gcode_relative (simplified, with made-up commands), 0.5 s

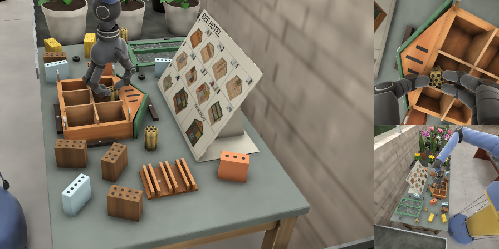R 599 -378 74, 1 2 -100, -98 -20 -1, 25, tips 0 -26 159, 15 21 161, -15 21 161. Base. Camera 281 -1409 754, 40 69 -60, 89 -45 7

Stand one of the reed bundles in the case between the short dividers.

G91 G1 X-0.4 Y0.0 Z-0.6 A0.0 B0.0 C0.0 S31.5
M100 (thumb) 0.0 -16.4 6.1
M100 (index) 0.0 15.1 6.1
M100 (middle) 0.0 15.0 5.1
